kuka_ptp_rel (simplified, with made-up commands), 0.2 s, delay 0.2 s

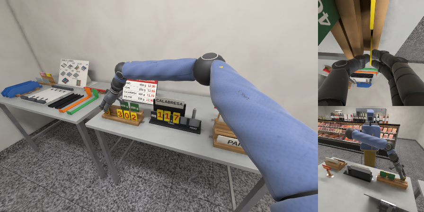R joints 101 -3 -103 71 -45 12 9, 872 408 934, 17 55 -82, -96 29 0, 0, tips 0 -13 177, 15 10 179, -15 11 179. Torso joints 575. Base. Head 2 32. Camera 147 2 1413, 85 3 -53, 4 -100 0

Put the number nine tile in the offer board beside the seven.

PTP_REL {A1 0.54, A2 0.15, A3 0.41, A4 0.23, A5 -0.48, A6 0.26, A7 0.23}
GRIP(0.0)
SET_thumb({thumb_x 0.0, thumb_y 1.0, thumb_z 0.2})
SET_index({index_x 0.0, index_y -1.2, index_z 0.3})
SET_middle({middle_x 0.0, middle_y -1.5, middle_z -0.7})
